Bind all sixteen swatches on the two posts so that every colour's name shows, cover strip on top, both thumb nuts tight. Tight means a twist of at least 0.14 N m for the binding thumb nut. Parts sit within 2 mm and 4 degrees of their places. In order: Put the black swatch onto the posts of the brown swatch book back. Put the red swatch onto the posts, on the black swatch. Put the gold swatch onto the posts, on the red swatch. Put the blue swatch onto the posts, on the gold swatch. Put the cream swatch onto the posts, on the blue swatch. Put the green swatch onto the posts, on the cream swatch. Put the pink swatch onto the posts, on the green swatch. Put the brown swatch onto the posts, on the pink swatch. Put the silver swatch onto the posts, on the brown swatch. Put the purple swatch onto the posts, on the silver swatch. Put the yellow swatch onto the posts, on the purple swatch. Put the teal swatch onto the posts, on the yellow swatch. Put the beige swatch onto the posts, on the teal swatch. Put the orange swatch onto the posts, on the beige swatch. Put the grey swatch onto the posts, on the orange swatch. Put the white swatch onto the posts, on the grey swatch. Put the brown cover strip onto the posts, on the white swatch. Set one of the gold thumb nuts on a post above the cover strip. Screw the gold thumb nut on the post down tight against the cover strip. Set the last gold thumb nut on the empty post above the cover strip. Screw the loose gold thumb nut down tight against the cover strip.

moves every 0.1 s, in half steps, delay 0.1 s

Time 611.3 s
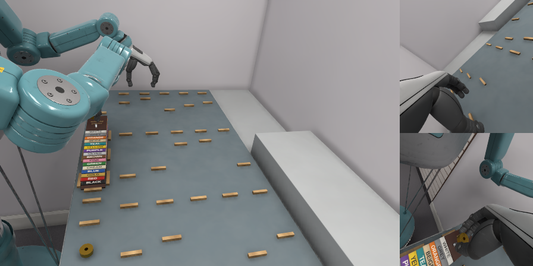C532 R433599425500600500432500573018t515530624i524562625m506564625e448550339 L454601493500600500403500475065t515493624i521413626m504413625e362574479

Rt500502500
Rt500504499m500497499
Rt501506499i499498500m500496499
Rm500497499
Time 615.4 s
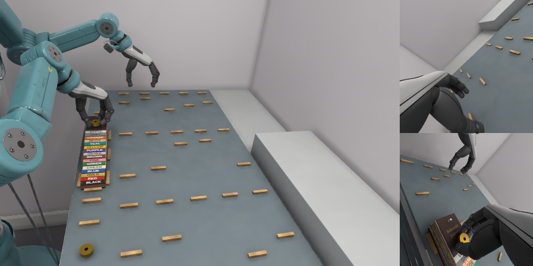C532 R433605426499600501586500552017t514531624i524562625m506564626e426572340 L454601493500600500403500475065t515493624i521413626m504413625e362574479

R499498502498586499500t502504499i500499500e496466576
R499498502498554499500t502503499m500497499e497476551
R500500500498536499500t502502500i499500500m500497499e497482535
R500500500498532499500e498482532
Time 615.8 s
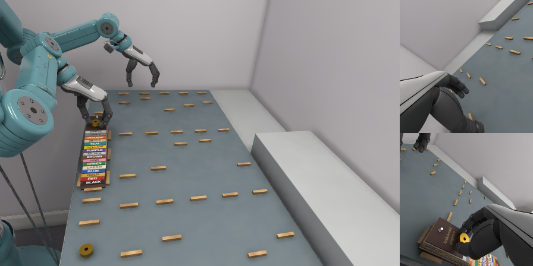C532 R433605426500600501600500499018t515530624i524562625m506565626e425567355 L454601493500600500403500475065t515493624i521413626m504413625e362574479

R496498505500530500500t501502500i500501500e513466533
R496498505499530502500m500498499e546430542
R500500500499530502500e540432539
R501500498499522502500
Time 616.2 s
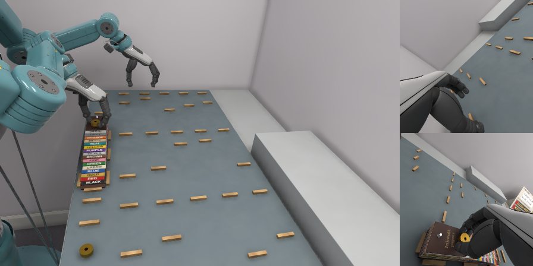C532 R433605427501600501597499477019t515531625i524563625m506566626e429558362 L454601493500600500403500475065t515493624i521413626m504413625e362574479

Rt500501500
hold
R500500500
Rt500501499
R500500500498496499500t500501500m500499500
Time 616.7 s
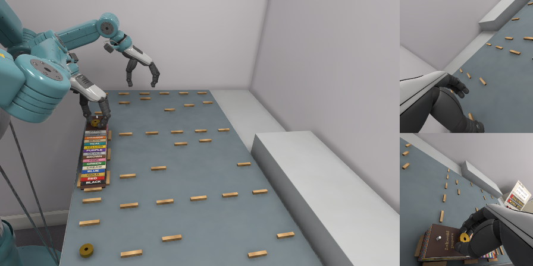C532 R433605427500600501595500470019t515530625i524563625m506566626e430554365 L454601493500600500403500475065t515493624i521413626m504413625e362574479

R500500500498490499500t500499500m500501500
R500500500500472500500i500501500
R499500497500450500500t500498500i500503500m500502500e524510460
R499500497500424500500t500497500i500503500m500503500e526528435
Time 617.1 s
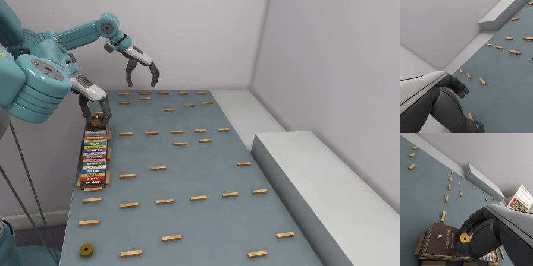C532 R433605427500600500598500480020t515530625i524563625m506567626e432554363 L454601493500600500403500475065t515493624i521413626m504413625e362574479

R501500498500404500500t500495500i500504500m500504500e527534416
R501502498500394500500i500503500m500500499e532524407
R503500499500392500500
R501500498500392500500i500501500
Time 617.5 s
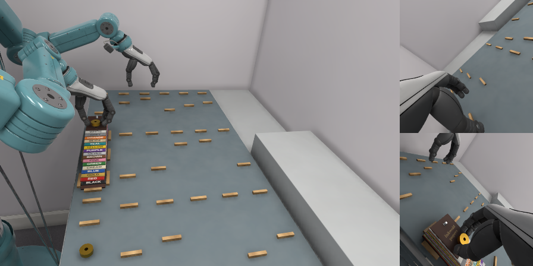C532 R433605426500600500590500544029t515525625i524567625m506570626e438559347 L454601493500600499403500475065t515493624i521413626m504413625e362574479

R500500500500392500500
R500500500499392502500e556432455
R501500498499392502500
R503498499501404503500
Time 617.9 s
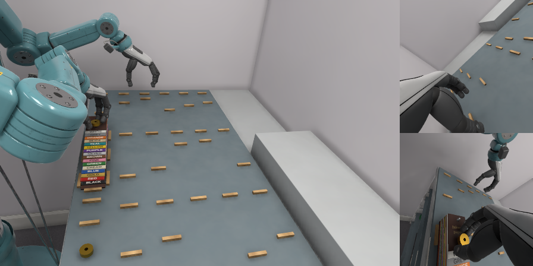C532 R433605426502600499530501595029t515525625i524568625m506569625e450550335 L454601493500600500403500475065t515493624i521413626m504413625e362574479

R504498500500420504500
R504498501499430502500
R503500503499432502500
R503500503499430502500
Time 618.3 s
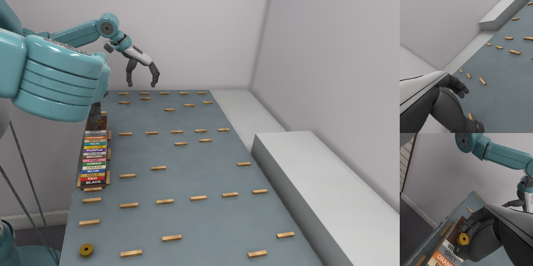C532 R433605426501600500468501595029t515525625i524568625m506569625e456535337 L454601493500600500403500475065t515493624i521413626m504413625e362573479

R501498503500428500500e479534532
R500500500500416500500
R500500500500402500500e459530576
R499500502500392500500
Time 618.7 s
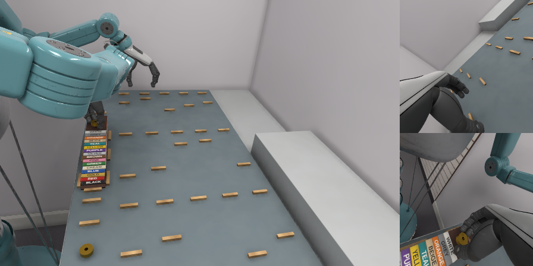C532 R433605426501600500423501564029t515525625i524568625m506569625e452539345 L454601493500600500403500475065t515493624i521413626m504413625e362574479

R497500501498392499500
R500498500498422499500
R500498500499466497500
R503500499499492497500
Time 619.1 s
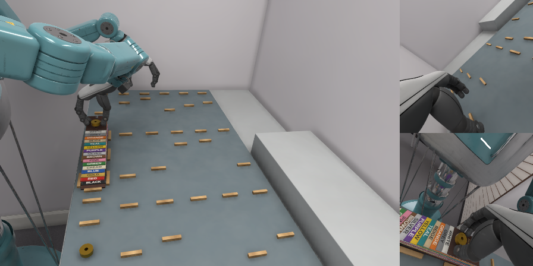C532 R433605426499600501400499498029t515525625i524568625m506569625e441539365 L454601493500600500403500475065t515493624i521413626m504413625e362574480

hold
hold
Rt500503500i500499500m500499500
R500500500501502498500t500506500i500495500m500495500
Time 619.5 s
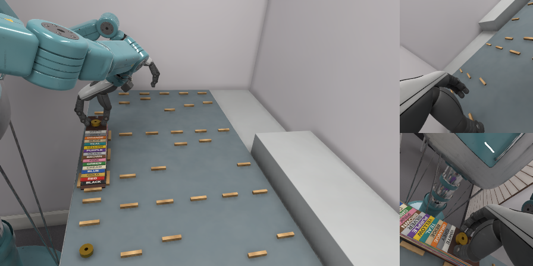C532 R433605426500600500400500495029t515525625i524568625m506569625e441539366 L454601493500600500403500475065t515493624i521413626m504413625e362574479

Rm500495500
R500502500500504500500t500502499i500500499m500499500
R500500500500512500500t500505498i500500499m500500499
R500500500500522500500t501509497i500498499m500499498
